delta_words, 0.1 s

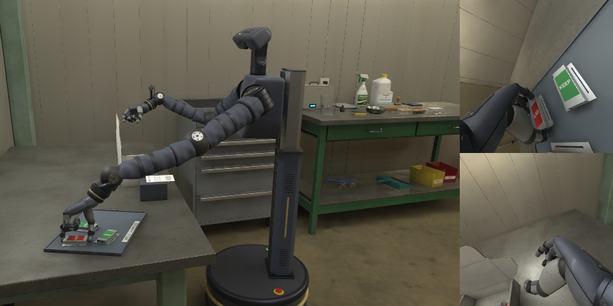R -506 407 1986, -9 57 -81, -99 0 11, 36, tips 15 12 125, 15 82 125, 6 44 75, -10 40 66, -21 39 60. L -464 609 1098, 3 91 -41, 100 0 7, 42, tips 15 -8 125, 15 -87 126, 6 -44 71, -10 -40 63, -21 -39 58. Base. Camera 632, 1 27 96, 100 -3 0

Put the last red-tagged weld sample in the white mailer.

R right 0 open 1t500499500i500500500m500500500r500500500l500500499 L up 13 away 1 tipaway 0 close 15t500483499i501519499m500500497r500500497l501500498 B500500500
